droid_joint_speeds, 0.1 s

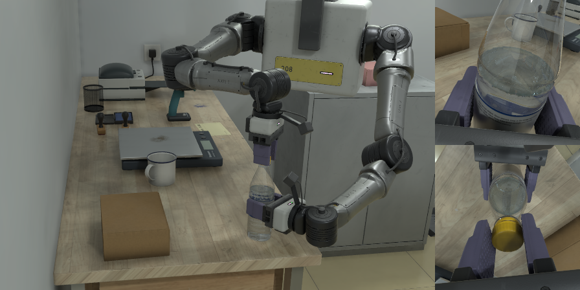R joints 82 12 -82 79 81 -95 162, 567 6 215, 0 0 -100, 100 -8 0, 31. L joints 46 9 -46 46 -52 86 -100, 567 1 91, -33 -94 0, -94 33 -1, 56. Torso joints 434. Base. Camera 1784 320 707, -88 -31 -35, -35 94 3

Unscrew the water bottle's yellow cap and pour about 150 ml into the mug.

[0.00, 0.00, 0.00, 0.00, 0.00, 0.00, 0.00, 0.71, 0.00, 0.00, 0.00, 0.00, 0.00, 0.00, 0.00, 0.43, 0.000, 0.000, 0.000, 0.00]
